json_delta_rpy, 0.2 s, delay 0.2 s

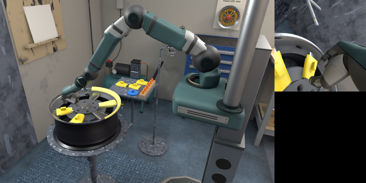R 718 119 111, 21 -21 -95, 87 48 9, 23, tips 15 20 124, 15 74 125, 6 43 74. Base. Camera 1 873 698, 34 -82 -46, -92 -40 2

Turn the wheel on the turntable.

{"arm": {"position": {"x": -27.1, "y": -4.9, "z": 5.4}, "rotation": {"roll": 6.0, "pitch": 1.5, "yaw": -6.6}}}
